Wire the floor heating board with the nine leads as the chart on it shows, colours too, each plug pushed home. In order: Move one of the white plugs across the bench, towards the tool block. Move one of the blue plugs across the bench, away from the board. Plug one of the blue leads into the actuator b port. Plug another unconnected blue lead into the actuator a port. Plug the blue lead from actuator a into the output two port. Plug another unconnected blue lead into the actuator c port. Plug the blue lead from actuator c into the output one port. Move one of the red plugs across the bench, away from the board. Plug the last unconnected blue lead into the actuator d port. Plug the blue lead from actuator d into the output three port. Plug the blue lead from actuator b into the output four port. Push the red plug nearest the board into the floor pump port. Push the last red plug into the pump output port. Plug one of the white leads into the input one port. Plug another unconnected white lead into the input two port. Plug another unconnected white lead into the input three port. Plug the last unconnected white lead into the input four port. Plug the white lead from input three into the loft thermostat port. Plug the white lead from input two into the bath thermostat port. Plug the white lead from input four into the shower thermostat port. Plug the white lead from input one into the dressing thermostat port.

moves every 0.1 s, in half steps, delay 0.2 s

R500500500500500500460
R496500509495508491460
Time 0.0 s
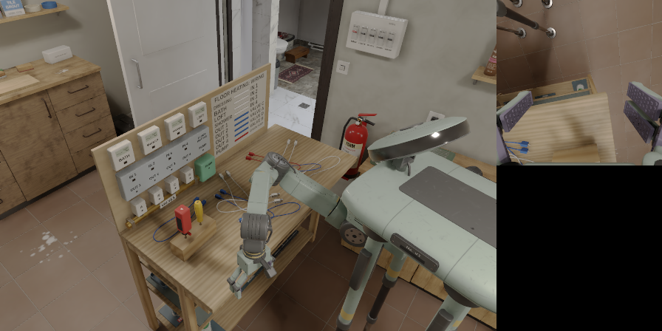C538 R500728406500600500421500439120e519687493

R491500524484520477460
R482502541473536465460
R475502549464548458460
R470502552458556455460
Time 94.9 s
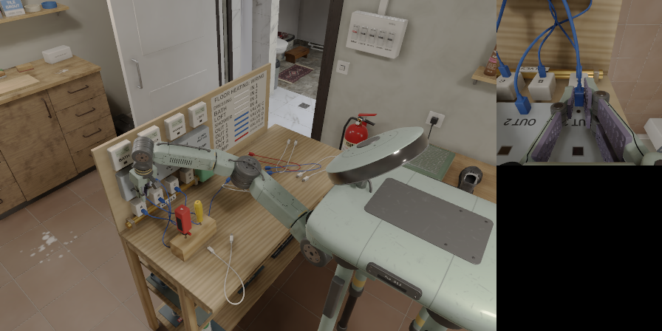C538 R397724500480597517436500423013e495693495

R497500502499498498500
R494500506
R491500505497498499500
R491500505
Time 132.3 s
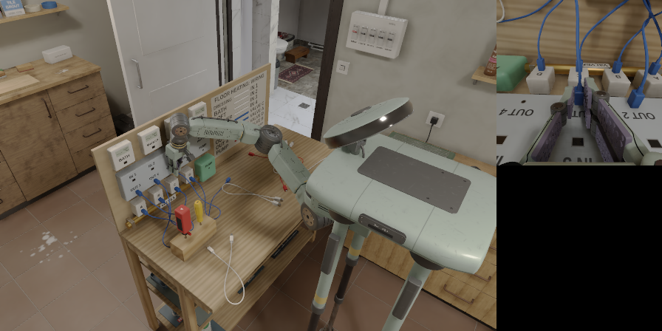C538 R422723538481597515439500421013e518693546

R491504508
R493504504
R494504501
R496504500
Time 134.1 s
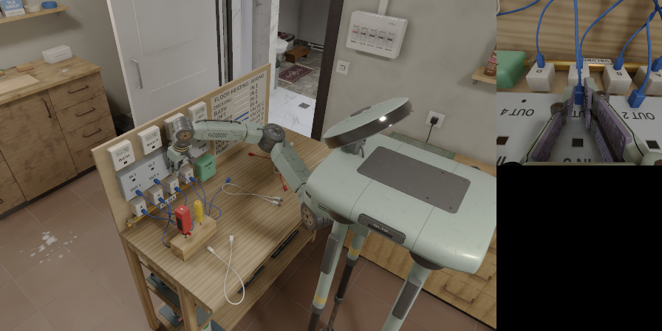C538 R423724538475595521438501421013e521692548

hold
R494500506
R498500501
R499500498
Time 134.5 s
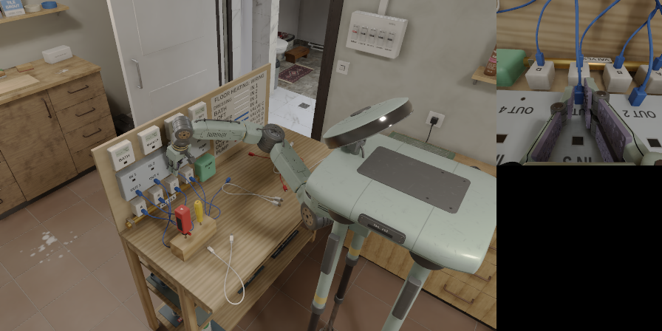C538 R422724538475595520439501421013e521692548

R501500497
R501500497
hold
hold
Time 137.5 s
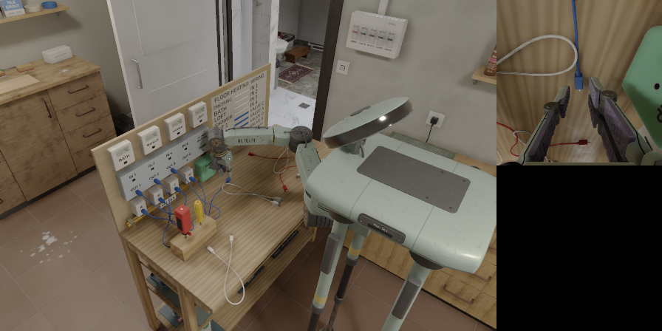C538 R473760576514597522415500553027e554703562

hold
R499502498
R501514497500492500500
R500528496500484500500
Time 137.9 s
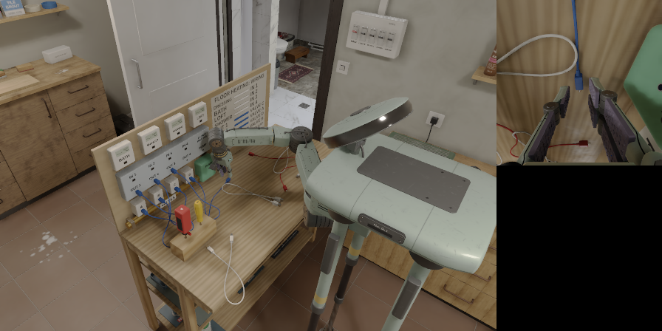C538 R473760576514597522415500553027e554704562

R500536496
R501536497
R500524500
R501512502500500500473
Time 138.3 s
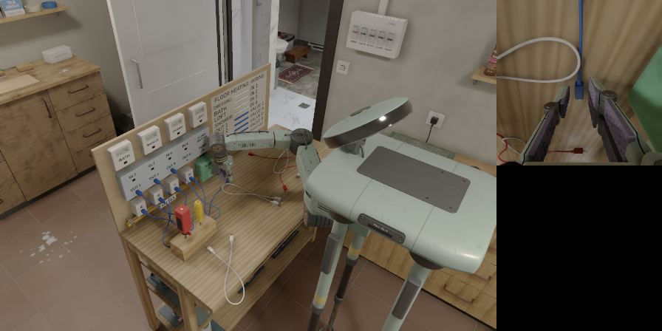C538 R473767575513597523412500547027e555707563

R500506500
hold
hold
hold
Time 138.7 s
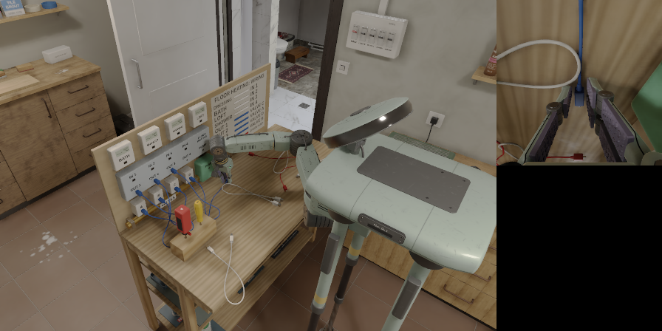C538 R473769576512597523412500547018e555709563

hold
R500494500
R500472500e502480496
R498444501500498500500e503466494
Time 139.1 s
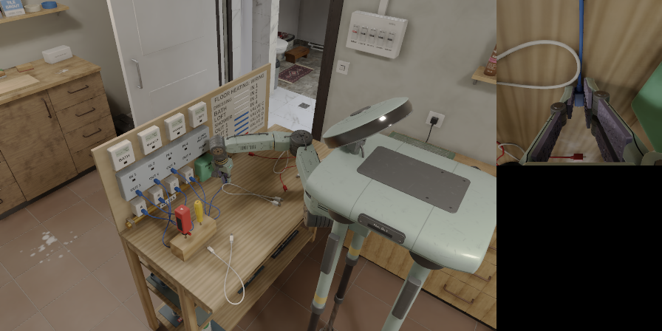C538 R473769576512597523412500547013e555709563

R495418503500490500500e499458491
R490402503500478500500e498454489
R483394498500460500500e502454487
R475392489500440500500e499458487
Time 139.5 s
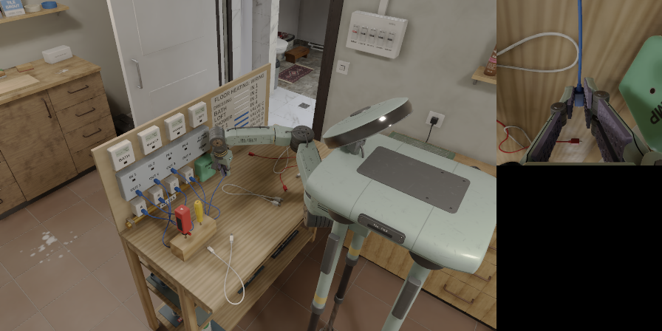C538 R472756576511597524409500542013e555702562

R463402468500424500500e493466488
R449416449500416500500e482474489
R438438430500412500500e470484492
R431456417500412500500e459494494
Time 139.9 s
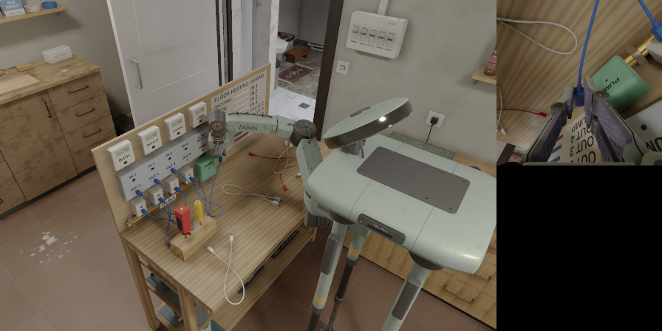C538 R465733571498597526400500494013e555693559

R423470420500422500500e447502492
R421482435500434500500e438506490
R430496467500452500500
R447508496500470500500
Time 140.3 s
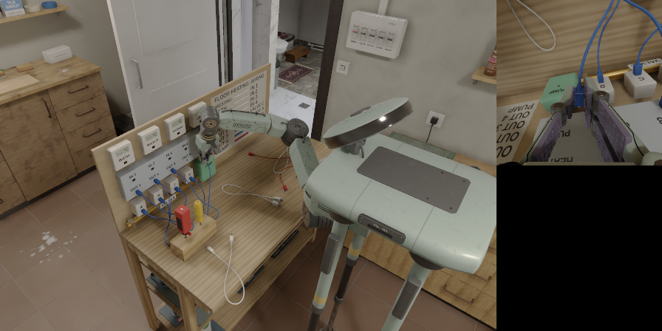C538 R449724554484597520423500437013e546691557

R474510506
R491504505
R501498502501500502500
hold
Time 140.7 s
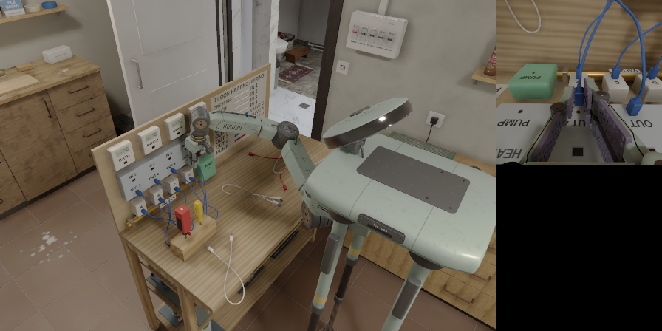C538 R440724552481597517436500423013e536693555

R500500500
hold
R497500502499498498500
R492500507497496499500
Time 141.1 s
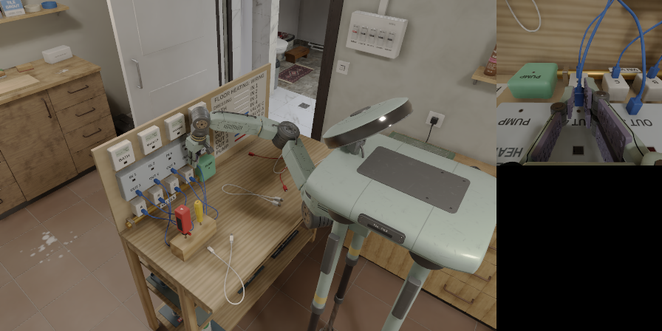C538 R440724552480597517436500423013e537694556

R492502507
R492500507
R492500507
R492500507
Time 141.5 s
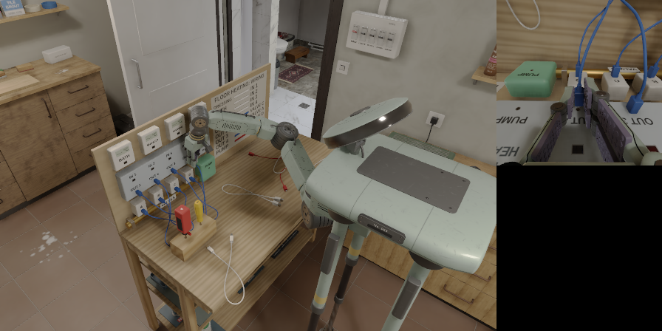C538 R439724553480597515438500422013e536694555

R492500507
R492500507
R491500508
R491500508
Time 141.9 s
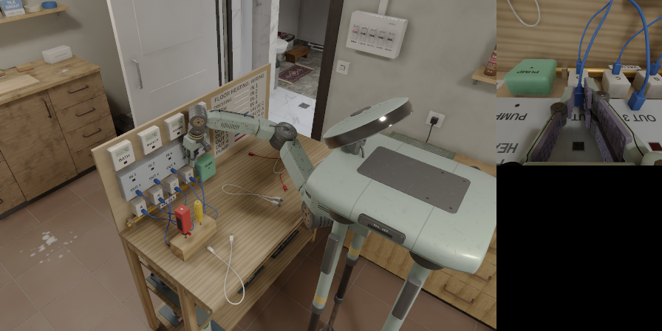C538 R437724555481597515438500422013e534694555

R490500511
R488502512
R488502512
R492502510
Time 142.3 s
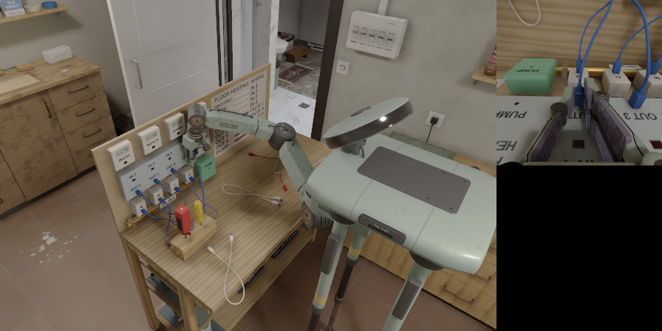C538 R436724555482597514438500422013e533694554

R492502507
R495502503
R496502500
R499502498
